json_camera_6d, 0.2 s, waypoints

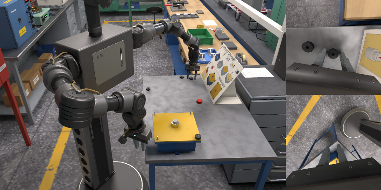R -10 231 1117, 11 75 66, -88 -24 42, 23. L 378 -136 1952, 2 84 54, 97 12 -21, 44. Base. Camera 1814, -3 -84 -54
{"right": {"position": [-0.010, 0.231, 1.117], "rotation": [-0.471, 0.621, -0.627, -0.875, -0.239, 0.421], "gripper": 0.023}, "left": {"position": [0.378, -0.136, 1.952], "rotation": [0.238, -0.529, 0.815, 0.971, 0.115, -0.208], "gripper": 0.044}, "base": [0.000, 0.000, 0.000]}

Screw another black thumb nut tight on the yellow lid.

{"right": {"position": [-0.010, 0.231, 1.117], "rotation": [-0.471, 0.621, -0.626, -0.875, -0.239, 0.421], "gripper": 0.023}, "left": {"position": [0.377, -0.135, 1.953], "rotation": [0.240, -0.529, 0.814, 0.970, 0.115, -0.212], "gripper": 0.045}, "base": [0.000, 0.000, 0.000]}
